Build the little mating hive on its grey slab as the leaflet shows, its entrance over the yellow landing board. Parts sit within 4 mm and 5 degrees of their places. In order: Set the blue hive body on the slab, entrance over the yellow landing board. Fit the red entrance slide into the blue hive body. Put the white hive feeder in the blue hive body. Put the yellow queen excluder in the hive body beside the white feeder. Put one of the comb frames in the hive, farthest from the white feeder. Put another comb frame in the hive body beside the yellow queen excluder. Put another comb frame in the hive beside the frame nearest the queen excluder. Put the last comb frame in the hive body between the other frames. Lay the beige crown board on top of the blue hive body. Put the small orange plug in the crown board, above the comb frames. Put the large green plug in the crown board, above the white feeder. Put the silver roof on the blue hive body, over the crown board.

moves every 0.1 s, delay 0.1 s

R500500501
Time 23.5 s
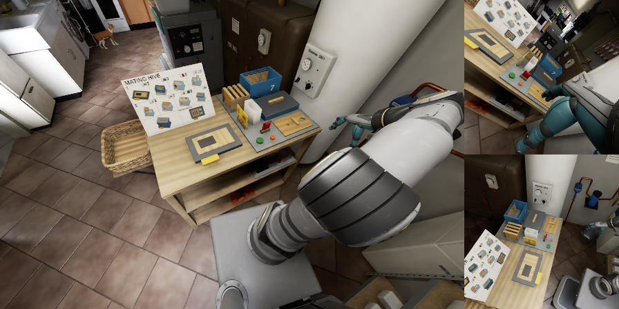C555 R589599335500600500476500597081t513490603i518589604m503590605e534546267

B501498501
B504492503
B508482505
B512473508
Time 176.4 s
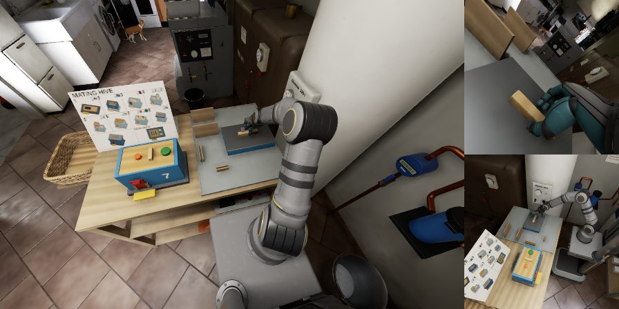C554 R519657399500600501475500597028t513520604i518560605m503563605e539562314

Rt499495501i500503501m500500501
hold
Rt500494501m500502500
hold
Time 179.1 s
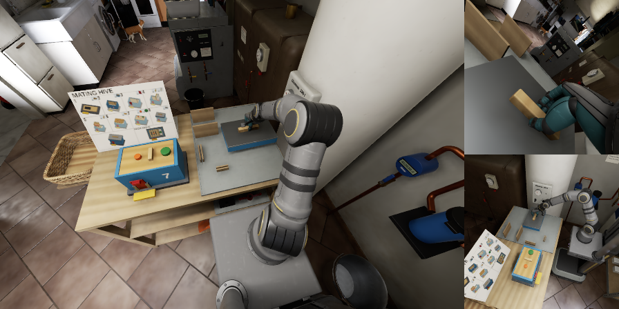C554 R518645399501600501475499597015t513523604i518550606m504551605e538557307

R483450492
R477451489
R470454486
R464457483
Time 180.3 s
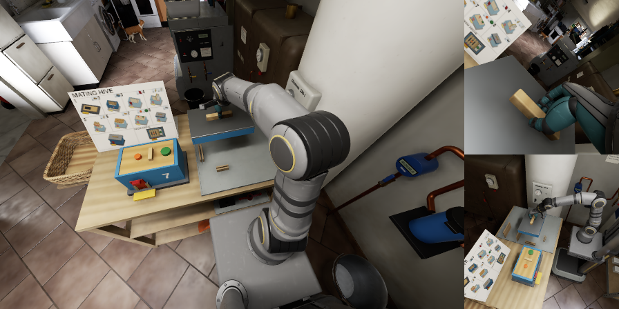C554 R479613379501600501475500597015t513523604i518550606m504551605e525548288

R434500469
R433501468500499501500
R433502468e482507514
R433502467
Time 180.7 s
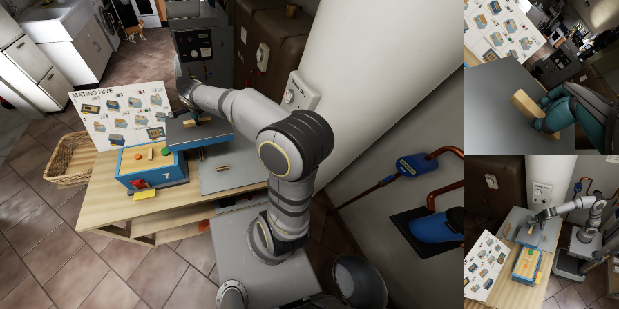C554 R457614369501600501474500597015t513523604i518550606m504551605e520549290

R434502468
R434501468
R434502468
R435503468
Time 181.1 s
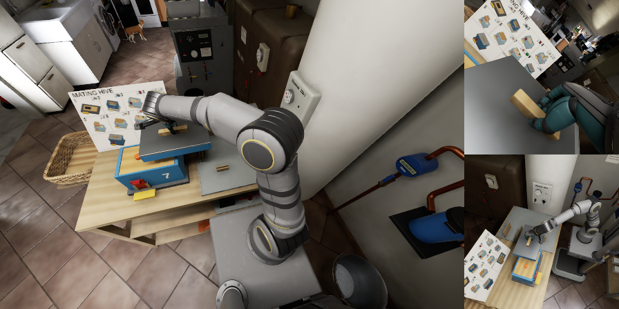C554 R435615358500600501474499597015t513523604i518550606m504551605e510554296

R440505470
R448507474
R460508480
R474509487
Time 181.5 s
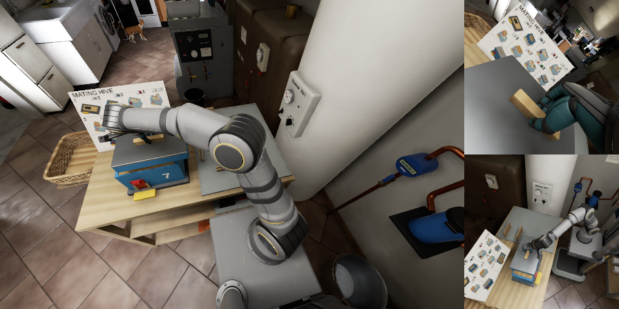C554 R416617348501600501474500597015t513523604i518550606m504551605e498561298

R486507493
hold
hold
hold
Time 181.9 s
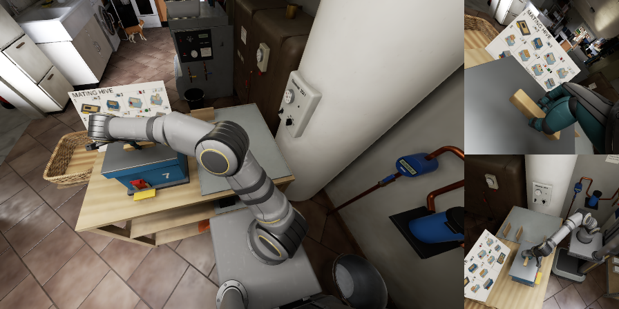C554 R410620345500600501474499597015t513523604i518550606m504551605e495563298

hold
hold
hold
R502498500
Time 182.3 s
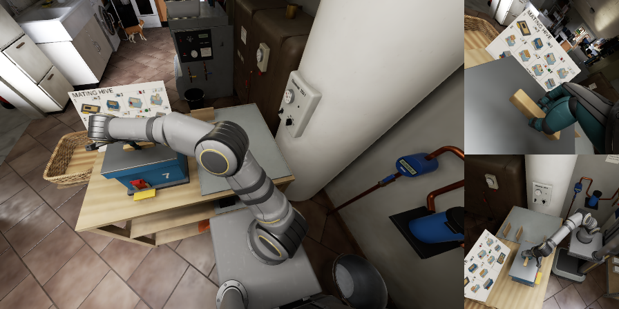C554 R410620345500600501474499597015t513523604i518550606m504551605e495563298

hold
hold
hold
R500497496503503498500
R498498492505505497500
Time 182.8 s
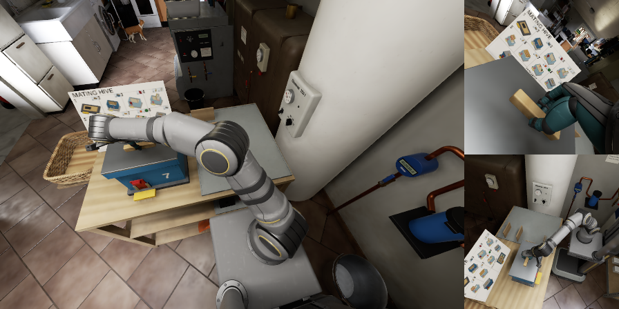C554 R410620345500600501474499597015t513523604i518550606m504551605e495563298

R497501489506505497500
R498504491505503497500
R500505496
R500504500
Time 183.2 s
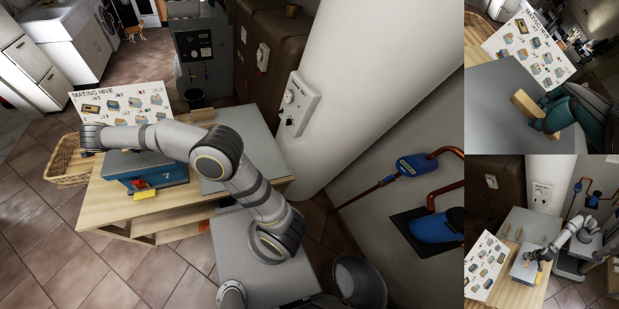C554 R409621342504600507478494597015t513523604i518550606m504551605e492564296

R500503505501500500500
R499501508
R499500508
R499499507499500500500
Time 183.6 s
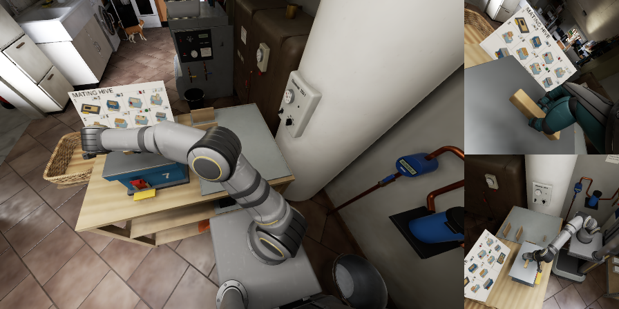C554 R409622344504600508478493597015t513523604i518550606m504551605e491565296

R500501505498500500500
R502502504497500500500
R504503503497500500500
R506501502497499499500
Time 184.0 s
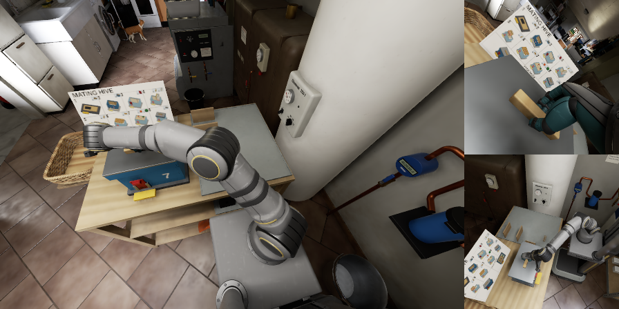C554 R409624345504600505478496598015t512523604i518550605m504551605e491566298

R506501501
R505500501498499500500
R504502500498499501500
R504503501498499503500
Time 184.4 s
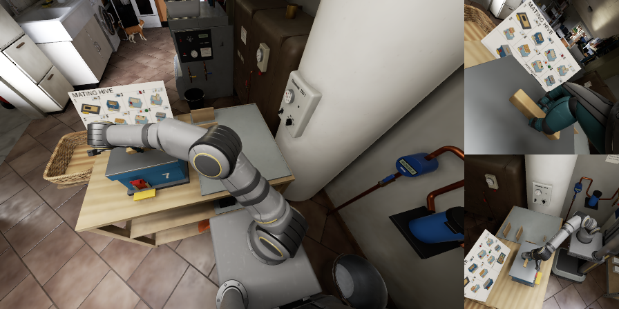C554 R410625345505600503477498597015t513523604i518550606m504551605e492566298

R503505501498499504500
R502506501499499504500
R501505500499500503500
hold
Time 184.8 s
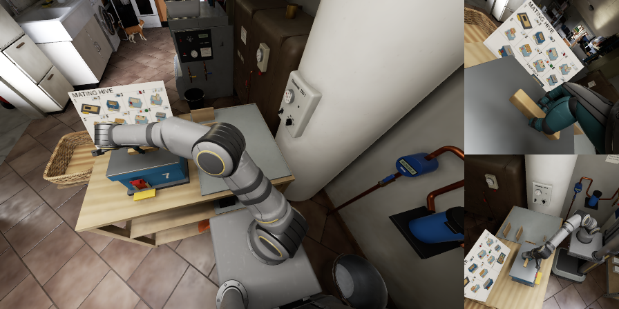C554 R411627346501600501476499597015t513523604i518550606m504551605e493565299

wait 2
R501500500t502516495i499489496m500495497
Rt501505499i500496499m500498499
Rt500499500i500501500m500501500
Rt500499500i500501500m500501500
Rt500499500i500502500m500502500
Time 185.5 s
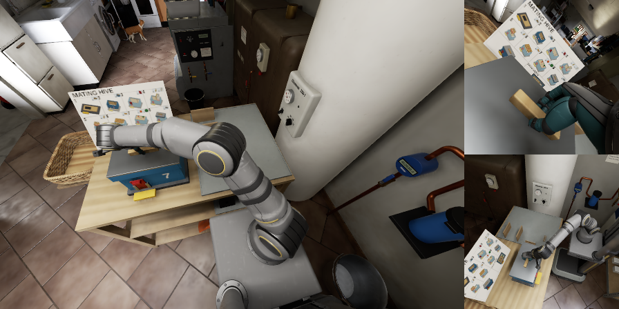C554 R410627346500600501477499597018t512522605i518551606m503552605e493565299

Rt500498500i500502500m500503500
Rt500495499i500507499m500506500
Rt500490499i500512499m500511500
Rt500493500i500511500m500510500
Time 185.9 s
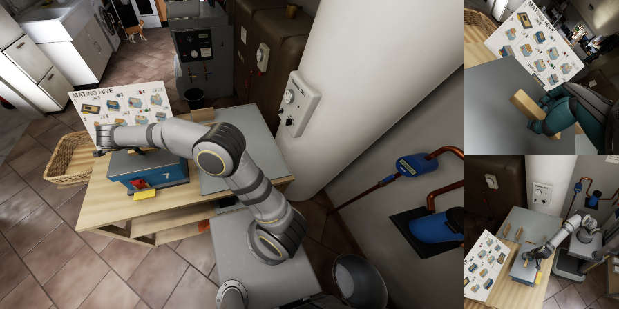C554 R410627345500600501477499597029t512517604i518558605m503559605e493565299

hold
hold
Rt501500500
R501498501
R501493501
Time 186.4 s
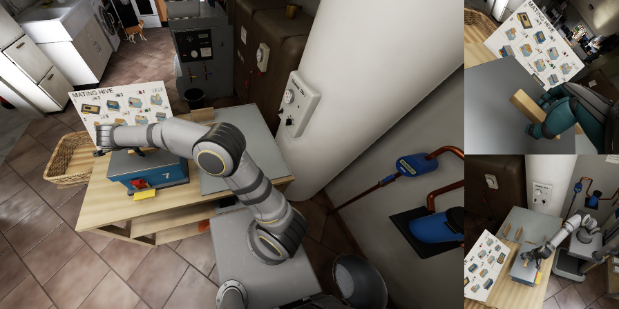C554 R410627346500600501477499597040t513513604i518565606m503565605e493565299

R501485501
R501470500
R502457497
R504450490
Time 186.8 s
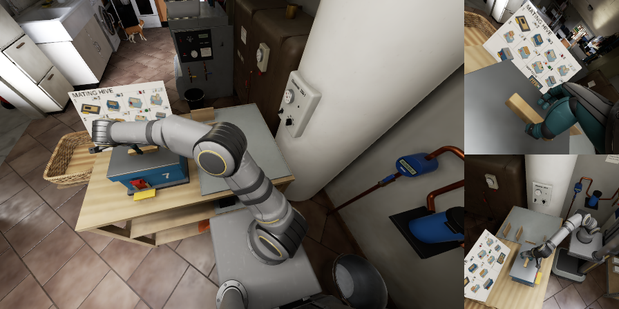C554 R410620345500600501477499597040t513513604i518565606m503565605e494563298

R506450483
R506461480e510489492
R505474482
R504488489
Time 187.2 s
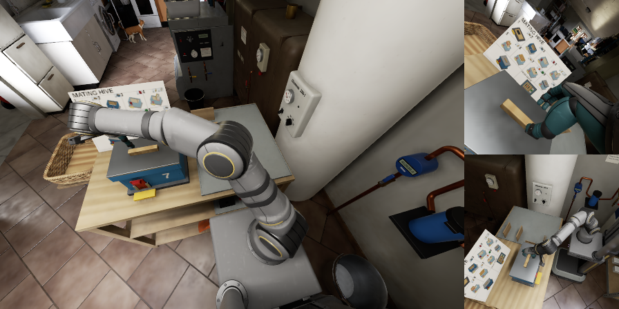C554 R412606340500600501477499597040t513513604i518565606m503565605e497560295

hold
hold
R501499500
hold
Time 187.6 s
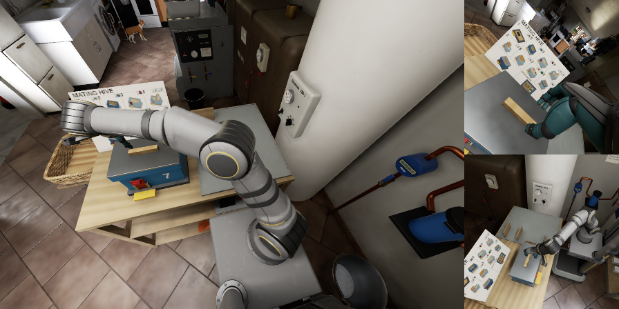C554 R416605334500600501478499597040t513513604i518565606m503565605e501559290

hold
hold
hold
hold
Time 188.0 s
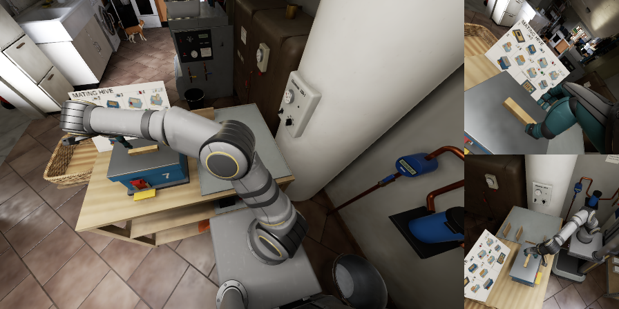C554 R416605334500600501478499597040t513513604i518565606m503565605e501559290

hold
hold
hold
hold
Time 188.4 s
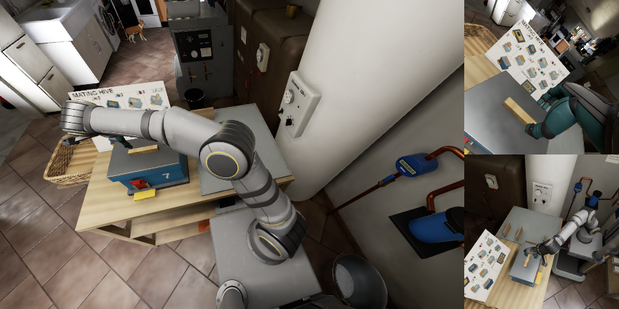C554 R416605334500600501478499597040t513513604i518565606m503565605e501559290

done
